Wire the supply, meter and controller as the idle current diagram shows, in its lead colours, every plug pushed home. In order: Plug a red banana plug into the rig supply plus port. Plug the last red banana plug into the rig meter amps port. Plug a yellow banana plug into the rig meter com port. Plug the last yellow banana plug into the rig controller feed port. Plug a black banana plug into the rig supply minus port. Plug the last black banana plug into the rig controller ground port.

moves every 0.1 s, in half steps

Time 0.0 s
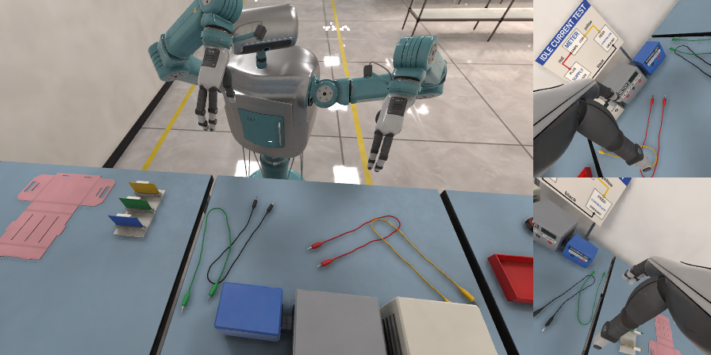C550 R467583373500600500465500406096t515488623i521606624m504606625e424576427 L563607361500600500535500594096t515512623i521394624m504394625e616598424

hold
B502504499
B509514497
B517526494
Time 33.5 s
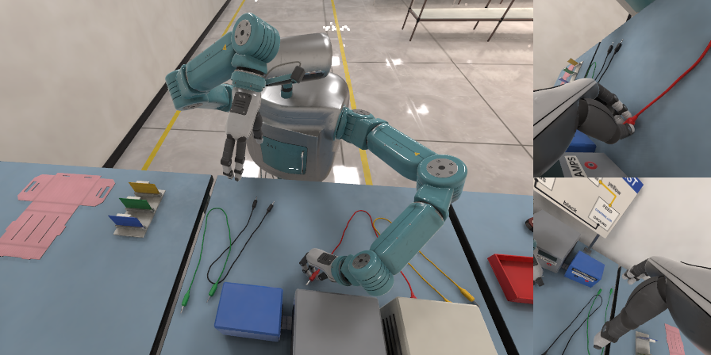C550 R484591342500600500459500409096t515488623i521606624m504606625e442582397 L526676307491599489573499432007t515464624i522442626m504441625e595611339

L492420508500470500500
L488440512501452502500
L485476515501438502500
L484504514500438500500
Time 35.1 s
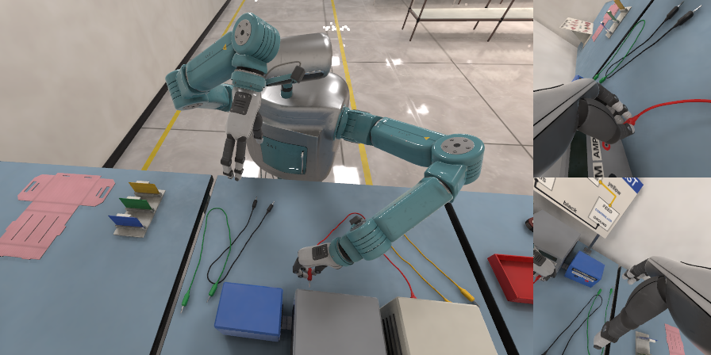C550 R484591342500600500459500409096t515488623i521606624m504606625e442582397 L521668305499599487600500492007t515465624i522443626m504441625e602602345

L496500471500496500500
L496500476
L498498481
L499500483
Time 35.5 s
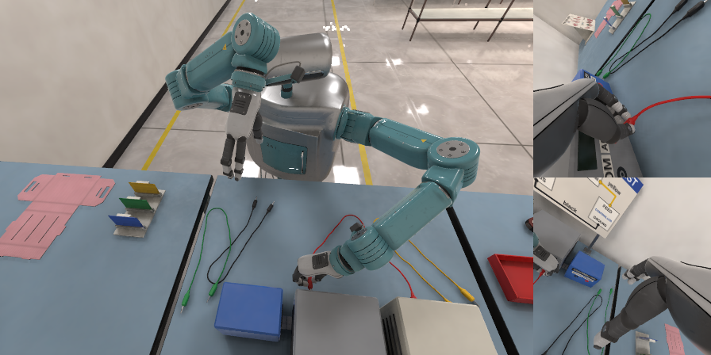C550 R484591342500600500459500409096t515488623i521606624m504606625e442582397 L520668300499599487600500493007t516465624i520443626m504442625e599602343

L499500483
L498500486
L500500489
hold
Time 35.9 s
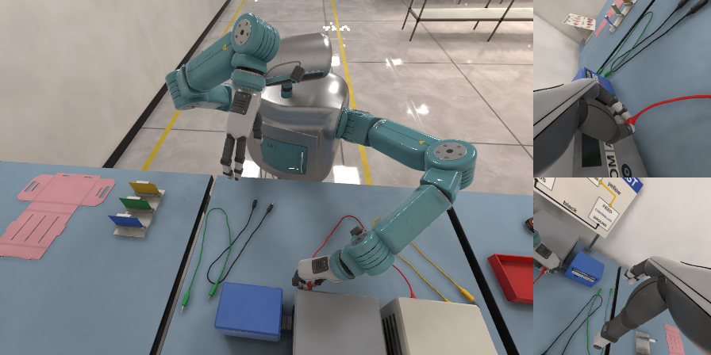C550 R484591342500600500459500409096t515488623i521606624m504606625e442582397 L520668298499599487600500493007t516465624i520443626m504442625e598603342

hold
L500500491t503474490i499519492m500509496
L502500484500502500500t504468485i499523489m500511494
L502502479498506501500m500512494
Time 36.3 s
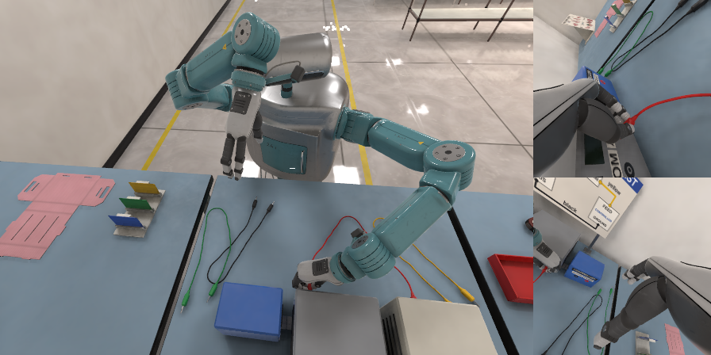C550 R484591342500600500459500409096t515488623i521606624m504606625e442582397 L520668296499599488600500491007t515464624i520443626m504442625e597604342

L503502481498508501500t505468484i501524488m501512494
L505500481498506501500
L503502477
L503502477498500501500
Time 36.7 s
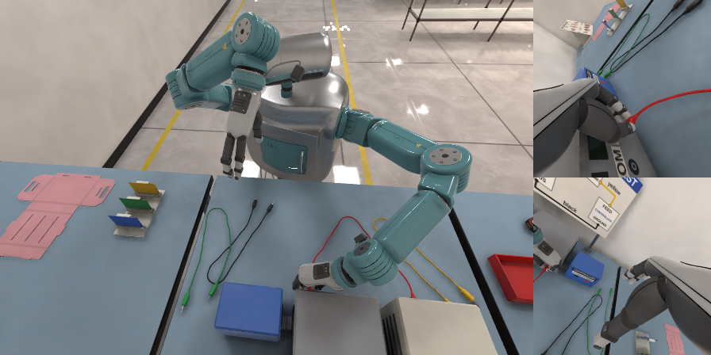C550 R484590343500600500459500409096t515488623i521606624m504606625e442582397 L520668295498599488599500487006t517464624i521442626m504442625e596606341

L501502478497500499500t502468485
L502502479
hold
L501500487498492501500
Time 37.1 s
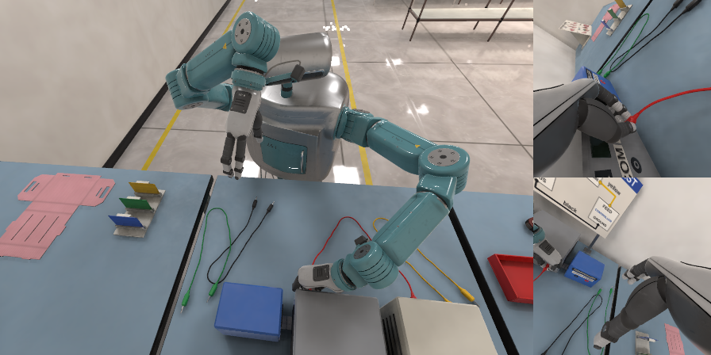C550 R484590343500600500459500409096t515488623i521606624m504606625e442582397 L520668294499599488599500486006t519464624i521443626m504442625e594606340

L499500494498488501500
hold
Lt502467484i499523489m500511495
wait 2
L499500494t501482493i500512495m501506497
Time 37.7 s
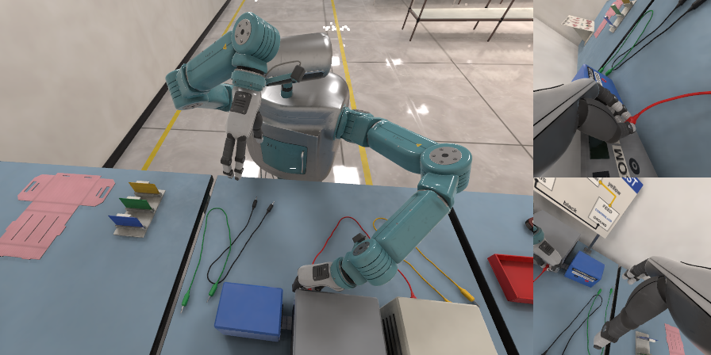C550 R484591342500600500459500409096t515488623i521606624m504606625e442582397 L520668294499599488600500490007t518464624i521443626m504442625e595605341

L500500496t501500500i500501500m501500500
Lt500501500i500499500m500499500
L501500497t500501500i499499500m500499500
Lt499501500i499498500m500498500
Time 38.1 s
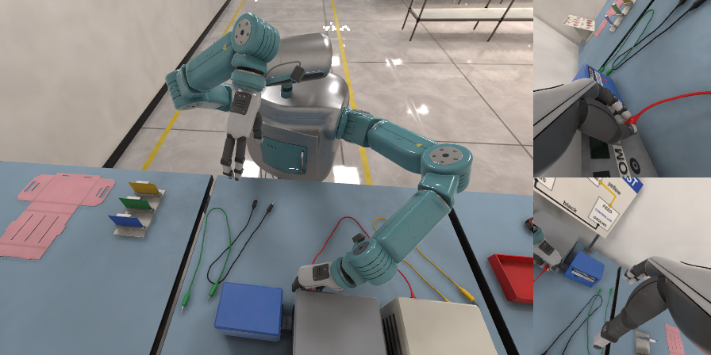C550 R484591342500600500459500409096t515488623i521606624m504606625e442582397 L520668294499599487600500491011t518467624i521441626m504440625e596605341

L501498502t499502500i500498500m500497500
L501480506t498508499i500491499m500491499
L504460514t498508500m500489500
L513438540500498500500t498506500m500494500
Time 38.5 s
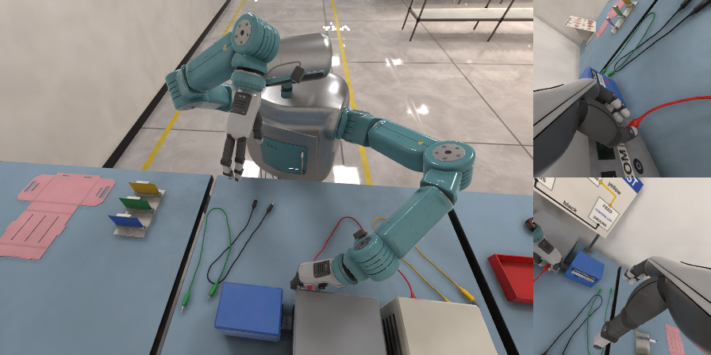C550 R484591342500600500459500409096t515488623i521606624m504606625e442582397 L520664295499599487600500491024t517472624i521434625m504433625e597603342

L529430561500496500500
L566444550500490500500
L604466524502484499500m500501500
L624484504502480499500
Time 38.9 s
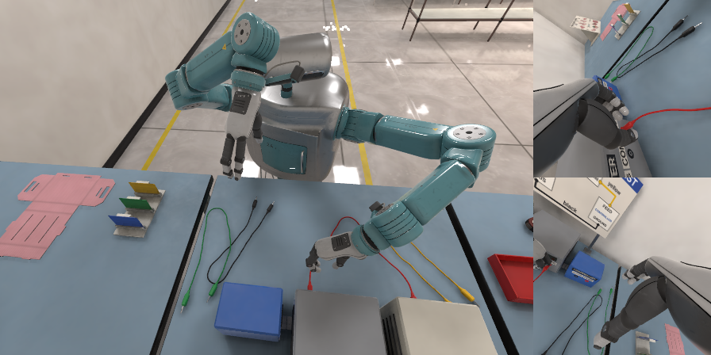C550 R484591342500600500459500409096t515488623i521606624m504606625e441582397 L533652305500599486600500498029t516475624i521431625m504431625e612600353

L627490495502478499500
L627492490500478500500
L627492486499478498500
L628496483501478497500
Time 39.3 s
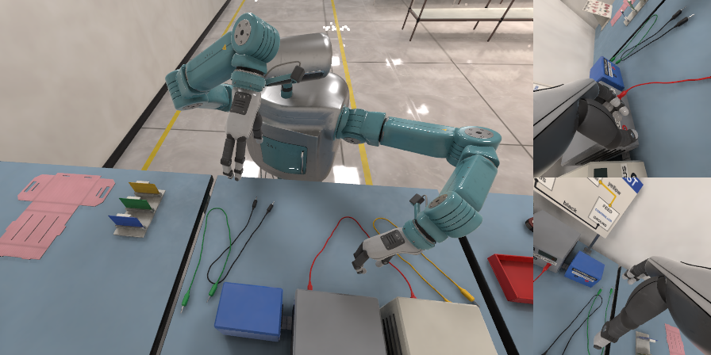C550 R484591342500600500459500409096t515488623i521606624m504606625e441582397 L557650303501599486599501512029t516475624i521431625m504431625e628612365

L628496483501478497500
L630498482501478497500
L629500481501478497500
L629502481501478497500
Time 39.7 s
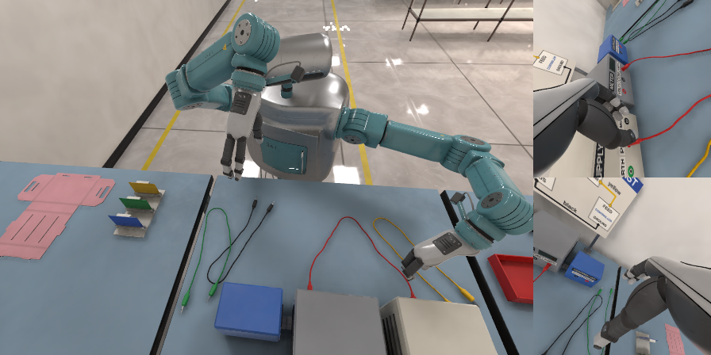C550 R484591342500600500459500409096t515488623i521606624m504606625e441582397 L587649299503599487595501530029t516475624i521431625m504431625e633625372

L627506481501478497500
L627512481501478497500
L625520482499478498500
L614534485499480498500
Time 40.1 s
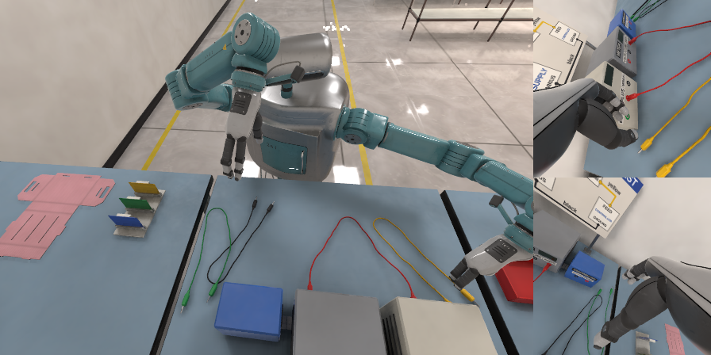C550 R484591342500600500459500409096t515488623i521606624m504606625e441582397 L610651296505599487590501543029t516475624i521431625m504431625e634631374

L595546487501484497500
L561546491501490497500
L531538495501494497500e502504505
L511522500
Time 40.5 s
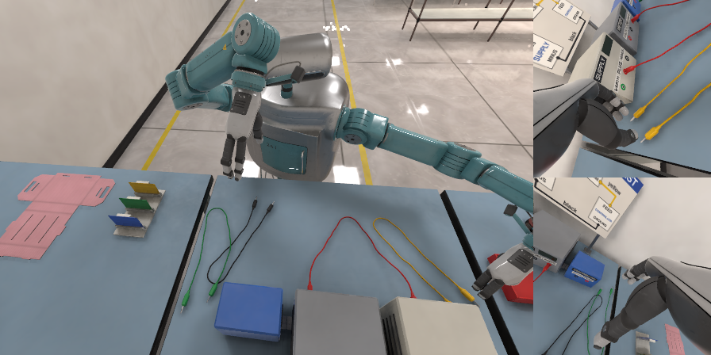C550 R484591342500600500459500409096t515488623i521606624m504606625e441582397 L627660294507599488586500551029t516475624i521431625m504431625e634633375

hold
hold
L500514500
L500528500
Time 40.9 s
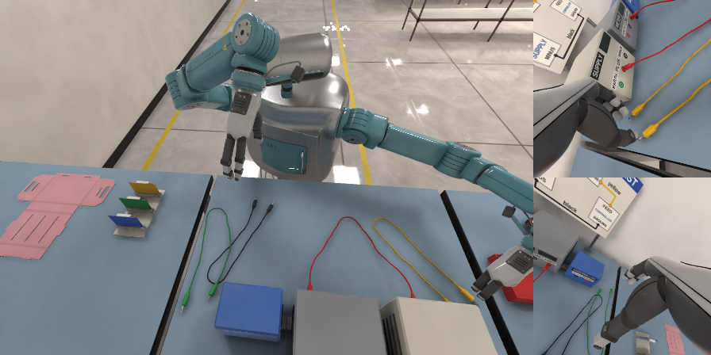C550 R484591342500600500459500409096t515488623i521606624m504606625e441582397 L627662294507599488586500552029t516475624i521431625m504431625e635634375

L501546502
L501556502498500501500
L501556502
L502548499
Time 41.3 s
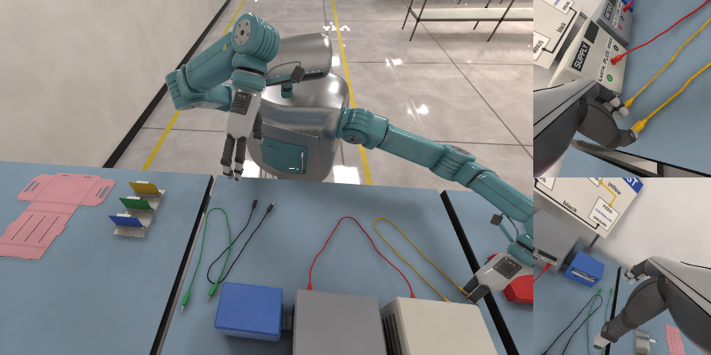C550 R484591342500600500459500409096t515488623i521606624m504606625e441582397 L628673294507599488586500552029t516475624i521431625m504431625e635639377

L500534500
L500520500
L500510500
hold
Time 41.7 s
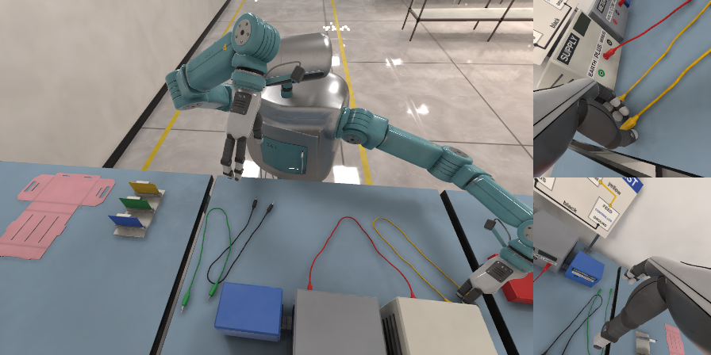C550 R484591342500600500459500409096t515488623i521606624m504606625e442582397 L628678294507599488586500552029t516475624i521431625m504431625e635641378

hold
hold
L500502500t500495500i501504500m500505500
L500504500
Li500504500
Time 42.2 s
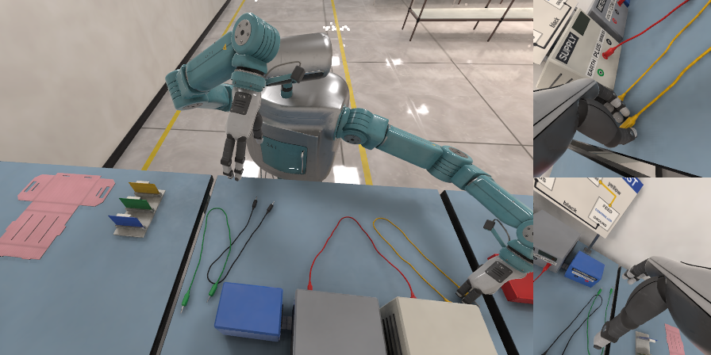C550 R484591342500600500459500409096t515488623i521606624m504606625e442582397 L628679294507599488586500552021t516471624i521435625m504436625e635641378

Lt500496500i500504500m500505500
Lt499496500i500504500m500505500
Li500504500m500505500
Lt500496500i500504500m500505500
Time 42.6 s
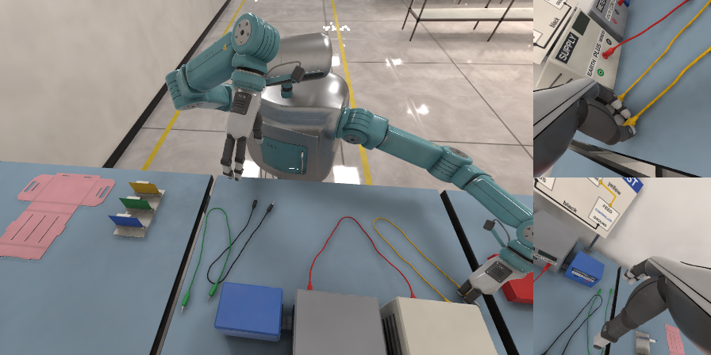C550 R484591342500600500459500409096t515488623i521606624m504606625e442582397 L628679294507599488586500552012t515467624i521439625m504441625e635641378

Lt500496500i500504500m500505500
Lt500501500i500504500m499500500
L500498500t500498499i499500500m500501499
L500486500t501490497i499504498m500503498
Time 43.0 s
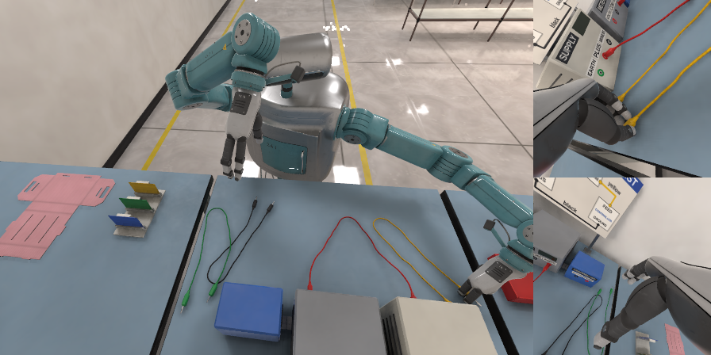C550 R484591342500600500459500409096t515488623i521606624m504606625e441582397 L628679294507599488586500552011t515468625i521442626m504442626e635641378

L497466499t502480493i499509496m500507497
L490436502500502500500t502476491i500514494m500508496
L479410507500504500500
L456398515500508500500t502479492m501508497
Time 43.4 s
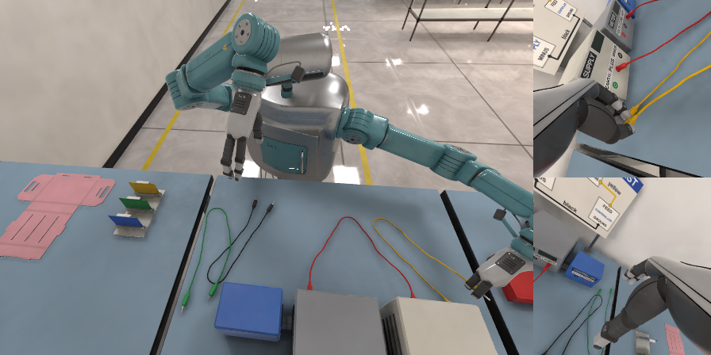C550 R484591342500600500459500409096t515488623i521606624m504606625e442582397 L624663295507599487587500550007t515465624i522442625m504443625e635638376

L435402520500514500500
L414420527502518499500
L396444532502522499500
L386466535500524500500
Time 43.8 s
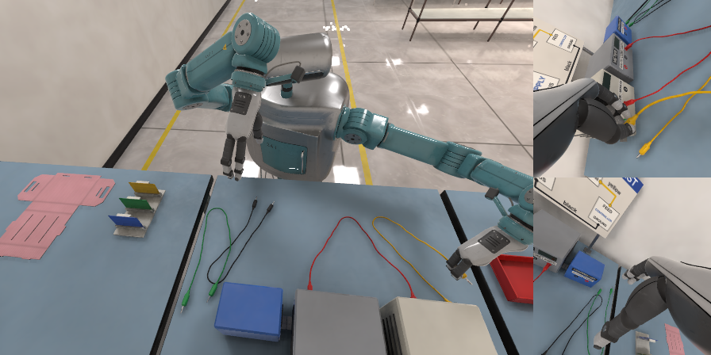C550 R484591342500600500459500409096t515488623i521606624m504606625e442582397 L605648301506599486593499537007t515465624i522442625m504442625e634633375

L381484537501526502500
L379498538501526502500
L378508536501526502500
L378516536502526504500
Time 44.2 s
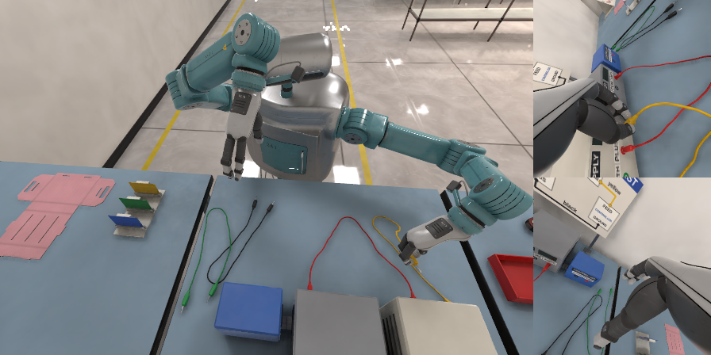C550 R484591342500600500459500409096t515488623i521606624m504606625e442582397 L579647308504599486598499520007t515465624i522442625m504442625e634629373

L377522534502526504500
L378528530501524502500
L379532523501524502500e473430464
L380542511500524504500
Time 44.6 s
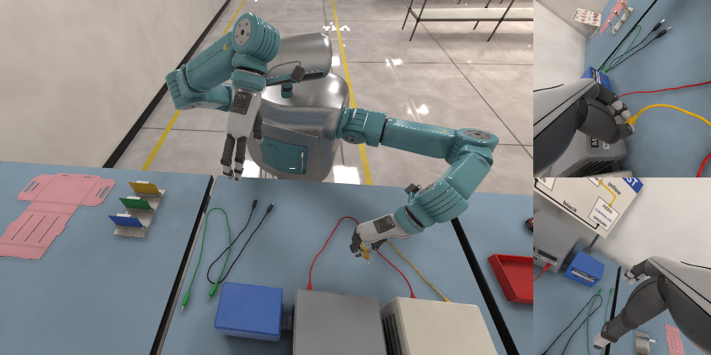C550 R484591342500600500459500409096t515488623i521606624m504606625e442582397 L553653314502599486600498502007t515465624i522442625m504442625e630615367

L386552500500524504500
L408560484499518503500
L433562471499512503500
L462550469499508503500
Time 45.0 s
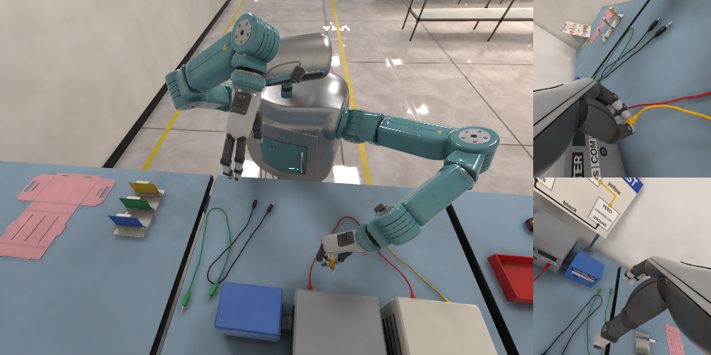C550 R484591342500600500459500409096t515488623i521606624m504606625e442582397 L536665311499599486599499489007t515465624i522442625m504442625e617604355

L484532474
L497516484
hold
hold
hold
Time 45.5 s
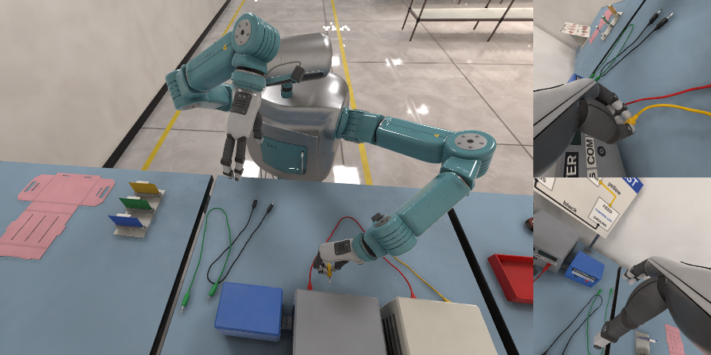C550 R484591342500600500459500409096t515488623i521606624m504606625e442582397 L535668308499599486599500489007t515465624i522442625m504442625e614605352

L499500487496500502500m500509496
L498498475494502501500
L498498470494504501500
L496500471494504501500
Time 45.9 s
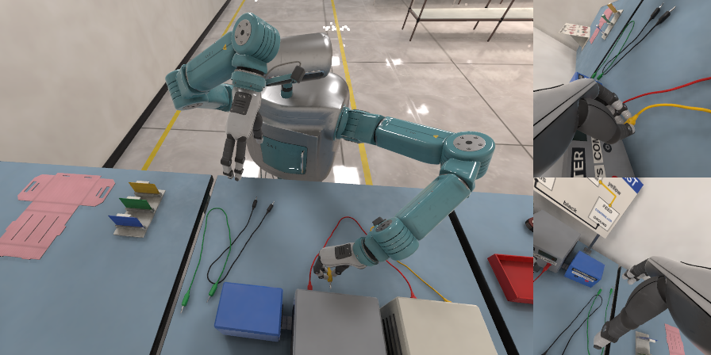C550 R484591342500600500459500409096t515488623i521606624m504606625e442582397 L534668305498599483599500487007t515465624i522442625m504443625e612605351

L496500471
L498500475
L498500481
L499500483
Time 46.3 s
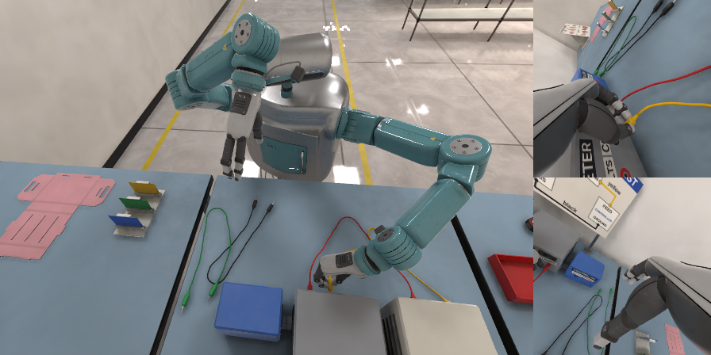C550 R484591342500600500459500409096t515488623i521606624m504606625e442582397 L534668299498598481599500486007t515465624i522442625m504443625e609605348

L497500484
L498500486
L500500489
hold
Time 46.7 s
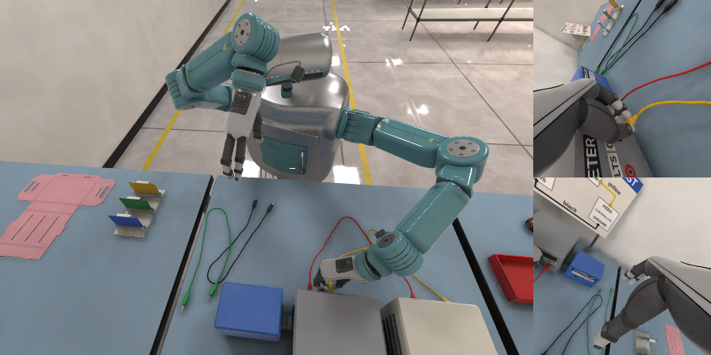C550 R484591342500600500459500409096t515488623i521606624m504606625e442582397 L533668296498598481599500486007t516465624i522442625m504443625e607605347

L500500496
hold
hold
L501500493
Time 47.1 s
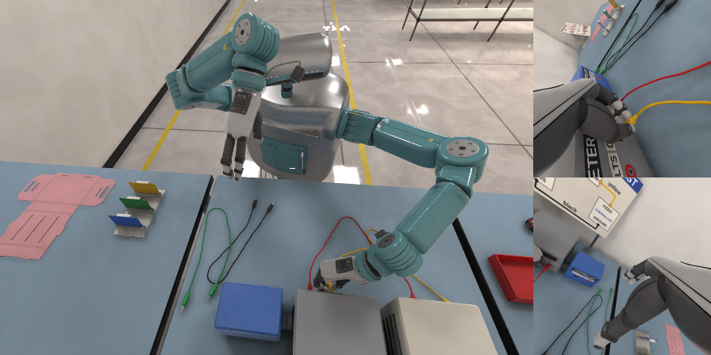C550 R484591342500600500459500409096t515488623i521606624m504606625e442582397 L533668296498598481599500486007t516465624i522442625m504443625e607605347

L500500491
hold
L500500496
Lt500479491m501509495
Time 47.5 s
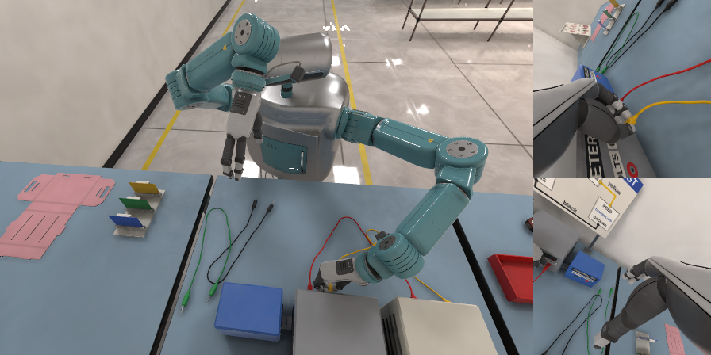C550 R484591342500600500459500409096t515488623i521606624m504606625e442582397 L533668295498598481599500486007t516465624i522442625m504443625e607606347

hold
Lt501475490i498515494m501511495
L500500491500502500500t502469486i498519492m501513494
L502500484500506500500t502468485i498520491m500513493
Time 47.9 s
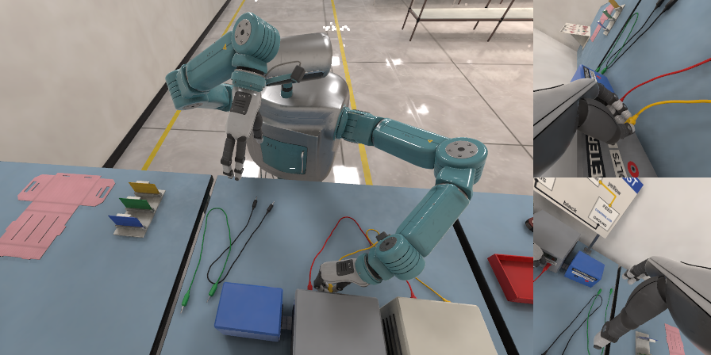C550 R484591342500600500459500409096t515488623i521606624m504606625e442582397 L533668294497598482599500485007t516464624i523442625m505443625e606606346

L503500481498508501500
L502502479498506501500
L501502478498504501500
L500502476
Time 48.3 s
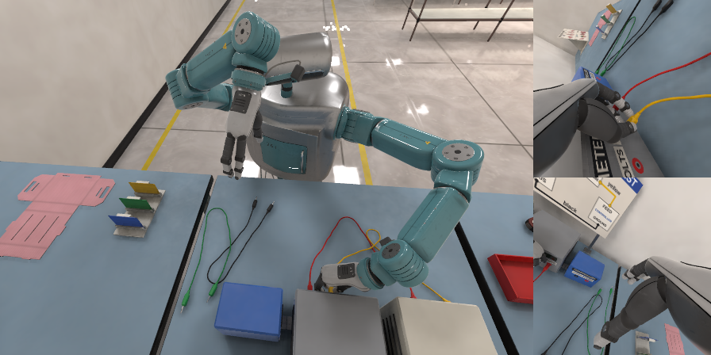C550 R484590343500600500459500409096t515488623i521606624m504606625e442582397 L533668293496598482598500480006t520464624i527443625m503444624e605607345

L500504476i493521490
Lt500467484i493519491m502511495
L501502488497494499500
L499502494497490499500
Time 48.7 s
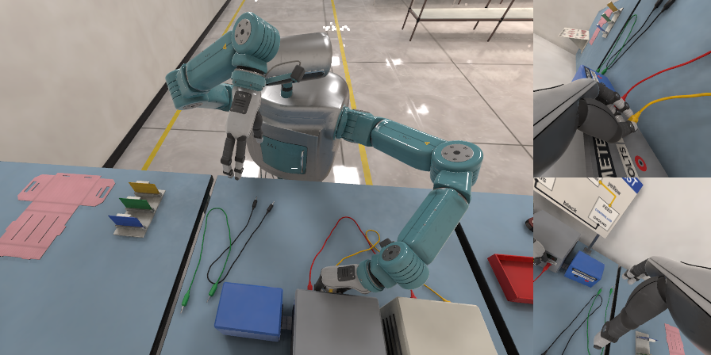C550 R484591342500600500459500409096t515488623i521606624m504606625e441582397 L533668292497598482598500482006t521464624i527443625m505444624e604607344

L501504497498492501500
L501504497500496500500
hold
hold
L502504499t499475489i493515493m499509496
